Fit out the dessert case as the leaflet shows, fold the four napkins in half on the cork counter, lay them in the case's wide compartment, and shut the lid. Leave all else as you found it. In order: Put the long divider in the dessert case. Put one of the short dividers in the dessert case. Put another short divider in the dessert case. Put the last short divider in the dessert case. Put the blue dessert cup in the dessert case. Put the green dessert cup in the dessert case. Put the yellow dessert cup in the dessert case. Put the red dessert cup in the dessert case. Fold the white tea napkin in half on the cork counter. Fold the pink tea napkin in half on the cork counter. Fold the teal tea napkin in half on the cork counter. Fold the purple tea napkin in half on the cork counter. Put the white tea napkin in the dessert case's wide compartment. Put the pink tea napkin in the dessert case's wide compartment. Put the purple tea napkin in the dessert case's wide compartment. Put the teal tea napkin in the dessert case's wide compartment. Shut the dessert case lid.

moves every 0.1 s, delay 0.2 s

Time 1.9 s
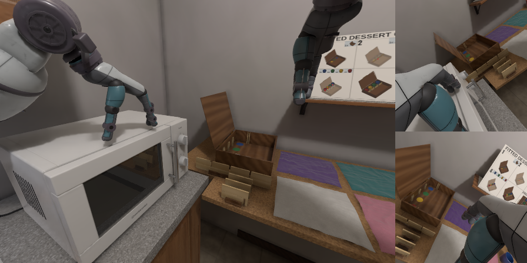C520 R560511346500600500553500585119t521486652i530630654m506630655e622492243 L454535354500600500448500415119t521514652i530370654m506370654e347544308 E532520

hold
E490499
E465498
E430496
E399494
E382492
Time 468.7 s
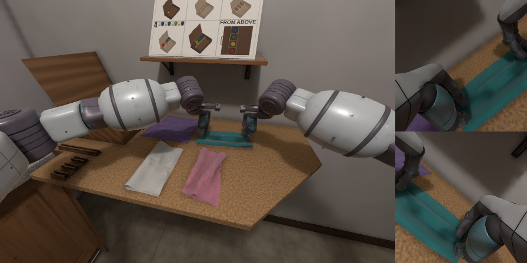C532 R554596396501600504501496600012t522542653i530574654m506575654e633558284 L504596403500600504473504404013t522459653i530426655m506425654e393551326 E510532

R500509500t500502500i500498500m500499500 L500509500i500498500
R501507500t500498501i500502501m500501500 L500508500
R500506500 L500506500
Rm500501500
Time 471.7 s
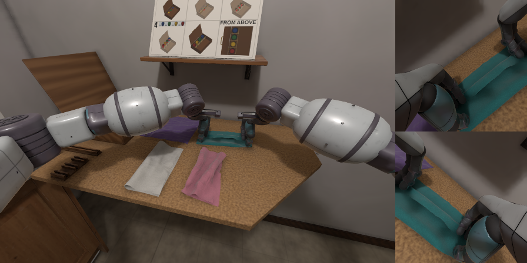C532 R554603398502600502501498600024t521536653i530581654m506579654e632562285 L505603405499600503474503404024t521464653i530419655m506421655e394555326 E510532

R500502503t500492501i500506500m500504500 L501502503t500509500i500496500m500494500
R500502503499500500500t500492501i500505500m500504500 L501502502499500500500t500507500i501501500m500497500
R500503503t500491500i500501500m500504500 L501503502t500510500i501498500m500494500
R500502503m500504500 L501502503t500507500i500499500m500498500
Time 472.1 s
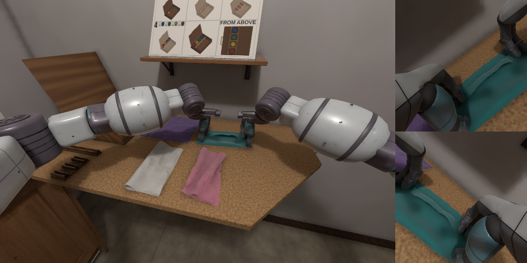C532 R554603399502600502502498600035t521530653i530587654m506584654e631562286 L505603406499600503474503404033t522468653i529414655m506417655e395555326 E510532

R500502503t501491501i500500501m500505501 L501502503t500510500i500495500m500495500
R500502503t501492501i500503501m500506501 L501502503t500507500i500496500
R500502503t501492501i500505501m500506501 L501502503t501509500i500493500m500493500
R500502502i500505500m500505500 L501502503t501506500
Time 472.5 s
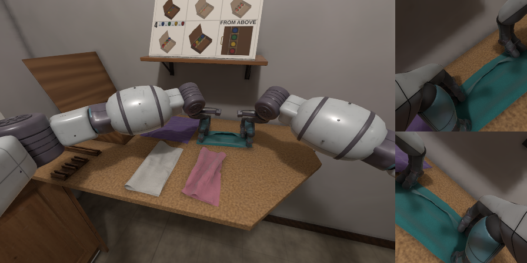C532 R554603400502600501502499600045t521524653i530589654m506589654e630561286 L505603407499600502474502404043t521475653i530412655m506412654e396555327 E510532

R500502503t501493500i500507500m500506500 L501502503t501508500i500492499m500493500
R500502503m500504500 L500502503t500506500i500493499m500494500
R500502503t500493500i500507500m500504500 L500502503t500507500i500491500m500493500
R500502503t500494500i500506500m500501500 L501502503t500507500i500496500m500495500
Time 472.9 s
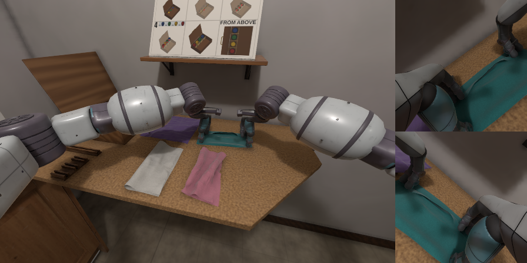C532 R554603401502600501502499600053t521520654i530592655m506595655e630561287 L506603408499600502474502404054t522481653i530408654m506406654e397555327 E510532

R500502503t500494500i500506499m500501500 L501502503i500499501m500495500
R501502503t500494499i500506499m500501500 L500502503499500501500t499507500i500499500m500498500
R501502503500500500500t501494499i500506499m500503500 L500502503m500501500
R500502503i500500501 L501502502i500499500
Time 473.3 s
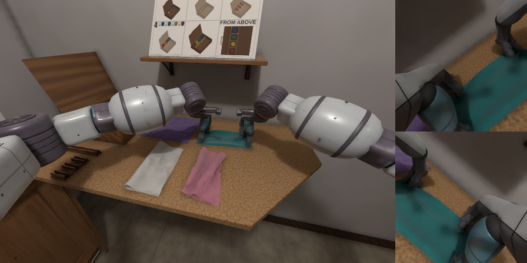C532 R554603402502600501502499600065t521514653i530600655m506599655e629561288 L506603409499600502474502404067t522486653i530399654m506398654e398555327 E510532

Rt500497500i500497501 Lt499502501
Rt500501501i500498501m500499500 L500502501t499501501
Rt500508501i500497500m500498500 Lt499500501i500497501
Rt500513500i500495499m500496499 Lt500497500i500502500
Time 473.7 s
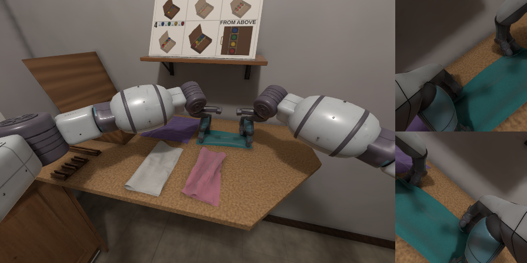C532 R554603403502600501502499600072t522510652i530604654m506601655e628561288 L506603410498600501474501404070t522490653i530401654m506399654e398555328 E510532

Rt501517499i500492499m500495499 Lt500491500i500506500m500502500
Lt500486499i500510499m500504500
Ri500496500m500496500 Lt501484498i500510499
Rt500502500m500496500 Lt500488499m500504500
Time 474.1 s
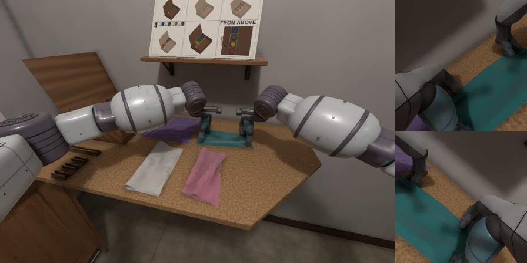C532 R554603403502600501502499600058t521519653i530598654m506598654e628562288 L506603410498600501474501403068t522488654i530400655m506399654e399555328 E510532

Li500504500m500504500
Lt500498500m500504500
Rt499499500 Lt500499500m500503500
Rm500499501 Lm500503500
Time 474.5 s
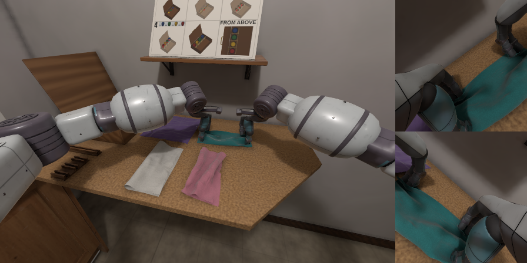C532 R554603403502600501502499600048t522526652i530595654m506593654e628562288 L506603410498600501474500404049t522477653i530410654m506404654e399555328 E510532

Rt499498501 Lt499500500
R501500501 L500501501
R501499502 L501500502
R501497503m500499500 L501497503
R500494503 L501494503
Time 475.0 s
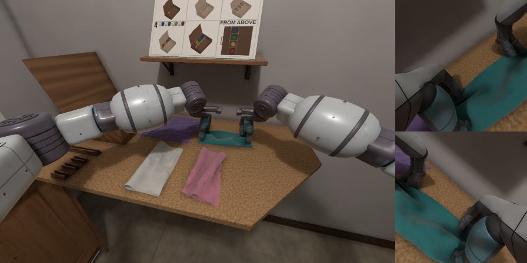C532 R554603403502600501502499600048t522524653i530595654m506591655e628561288 L506603410498600501474501404047t522477653i530411654m506408654e399555328 E510532

R500491503 L500491503
R500488503t500501500 L500489503
R500487503t500500499m500501500 L499487503t500501500i500499500
R498488502t500498500m500503500 L497487502501500499500t500502500i500496500m500498500
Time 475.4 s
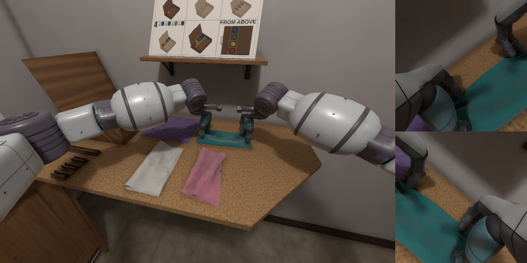C532 R554600404502600501502499600049t521524653i530595654m506591655e628561289 L506601411498600501474501404047t521477653i530411654m506408654e399554328 E510532

R494489499501500501500t500497500i500501501m500505500 L493489499501502499500i500494500m500496500
R490490496t500497501 L488490496501503499500t500502500
R487490494502500501500t500498500i500501500 L485490494502504498500
R485491493502500500500 L482491493502505498500e476497489
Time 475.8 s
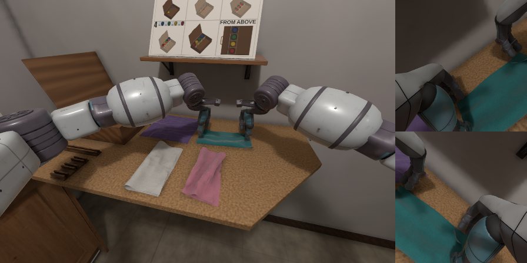C532 R553595404501600502502498600052t521522653i530595655m506594655e627559289 L504596411499600502472502404052t521478653i530406654m506406654e398553327 E510532

R486492493502500500500 L484493494502504499500e479496490
R490494495 L488494496501503499500
R495497497501500501500 L494497497
L498499499
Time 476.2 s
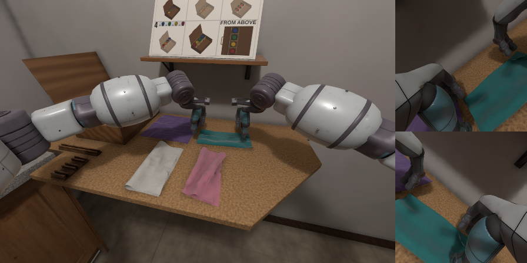C532 R547592402500600505502495600055t521521653i530596654m506596655e627558290 L498592409501600506467506406054t521479653i530405654m506405654e390551324 E510532

hold
hold
R501502502501502500500t500501500m500499500 L496500501500501500500
R501503505503503499500t500505500i500496500m500496500 L491500502499502500500
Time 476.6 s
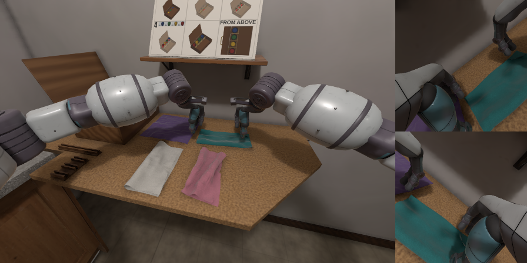C532 R546591401500600506502494600055t521520653i530596654m506596655e626558290 L497592409502600505466505406054t521479653i530405654m506404654e387551323 E510532

R502505508505504499500t500508500i500493500m500492500e500501500 L486501503499503501500
R502506510506504499500t500510500i500490500m500490500 L483501504499503501500
R504507510506505499500t500504500i500494500m500495500 L482501504499504501500
R503507510507505499500t500503500i500496500m500495500 L482500504498504501500
